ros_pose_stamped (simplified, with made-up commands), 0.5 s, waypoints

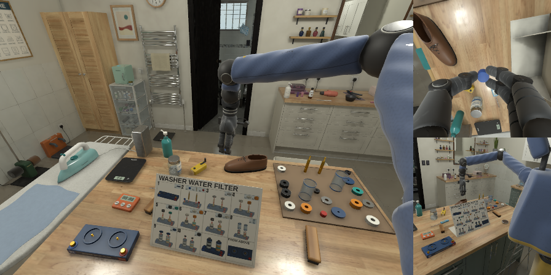R 833 -311 283, 0 0 -100, -78 63 0, 15, tips 0 -20 176, 15 16 178, -15 19 178. Base. Camera 145 -30 783, 83 -22 -51, -25 -97 0
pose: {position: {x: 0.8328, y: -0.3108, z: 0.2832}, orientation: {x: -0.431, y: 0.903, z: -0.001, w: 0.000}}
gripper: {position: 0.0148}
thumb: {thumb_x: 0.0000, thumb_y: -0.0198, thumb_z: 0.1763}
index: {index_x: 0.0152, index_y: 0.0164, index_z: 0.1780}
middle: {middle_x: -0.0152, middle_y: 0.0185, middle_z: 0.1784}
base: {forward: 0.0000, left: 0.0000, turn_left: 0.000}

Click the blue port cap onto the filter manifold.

pose: {position: {x: 0.8551, y: -0.1597, z: 0.2844}, orientation: {x: -0.468, y: 0.884, z: 0.002, w: 0.000}}
gripper: {position: 0.0005}
thumb: {thumb_x: 0.0000, thumb_y: -0.0118, thumb_z: 0.1733}
index: {index_x: 0.0152, index_y: 0.0114, index_z: 0.1759}
middle: {middle_x: -0.0152, middle_y: 0.0105, middle_z: 0.1754}
